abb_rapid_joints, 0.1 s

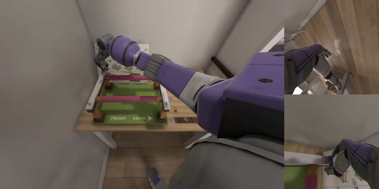R joints 91 24 -49 53 49 -61 -4, 722 -202 945, 6 -12 -99, 93 36 1, 6, tips 18 30 106, 18 59 108, 6 43 67, -10 41 60. L joints 15 27 -96 33 96 -33 76, -195 246 483, -65 -65 -40, 31 -70 64, 96, tips 15 12 123, 21 -106 124, 4 -106 125, -13 -107 122. Torso joints 444. Base. Head -40 50. Camera 140 -50 1324, 49 -42 -76, -64 -76 0
T_ROB_R: MoveAbsJ [90.9,23.7,-48.7,53.1,48.7,-61.3,-4.4], vmax, fine, tool0;
T_ROB_R: g_MoveTo 5.7;
T_ROB_R: Set_thumb [17.7,30.5,106.3];
T_ROB_R: Set_index [18.2,59.0,108.0];
T_ROB_R: Set_middle [6.2,43.4,67.4];
T_ROB_R: Set_ring [-9.8,41.1,60.2];
T_ROB_L: MoveAbsJ [15.4,26.8,-95.8,33.2,96.2,-32.6,75.5], vmax, fine, tool0;
T_ROB_L: g_MoveTo 96.0;
T_ROB_L: Set_thumb [15.1,12.1,123.1];
T_ROB_L: Set_index [21.1,-105.7,124.2];
T_ROB_L: Set_middle [4.0,-106.2,125.3];
T_ROB_L: Set_ring [-12.5,-106.9,121.5];
Set_torso [443.6];
Set_base [0.0,0.0,0.0];
Set_head [-40.1,49.7];

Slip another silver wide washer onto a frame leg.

T_ROB_R: MoveAbsJ [90.7,24.0,-48.7,53.5,48.7,-61.4,-4.2], vmax, fine, tool0;
T_ROB_R: g_MoveTo 3.1;
T_ROB_R: Set_thumb [17.2,31.6,105.4];
T_ROB_R: Set_index [18.5,55.7,106.6];
T_ROB_R: Set_middle [6.2,43.5,67.6];
T_ROB_R: Set_ring [-9.8,41.1,60.3];
Set_base [0.1,-0.1,0.0];
